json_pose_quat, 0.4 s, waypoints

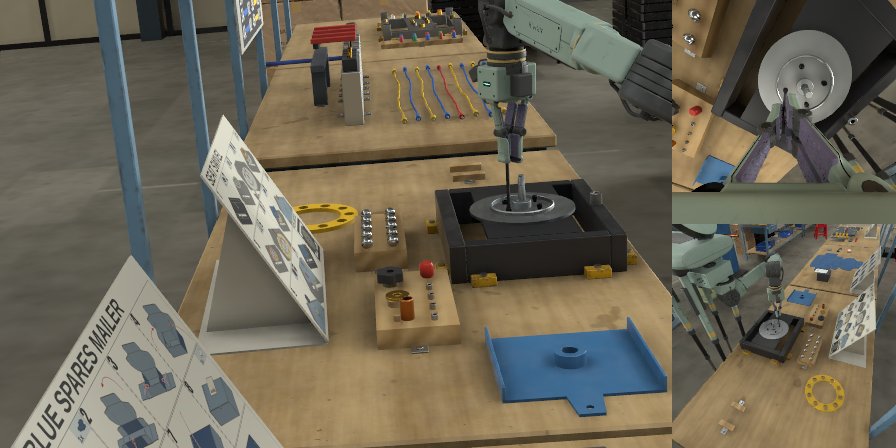R 565 -4 176, 3 1 -100, -84 -55 -3, 4. Base. Camera 797 1758 614, 4 -96 -29, -100 -1 -9
{"arm": {"position": [0.565, -0.004, 0.176], "rotation": [0.011, -0.879, 0.477, -0.010], "gripper": 0.004}, "base": [0.000, 0.000, 0.000]}

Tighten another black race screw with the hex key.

{"arm": {"position": [0.567, -0.003, 0.175], "rotation": [0.008, -0.561, 0.828, -0.009], "gripper": 0.000}}
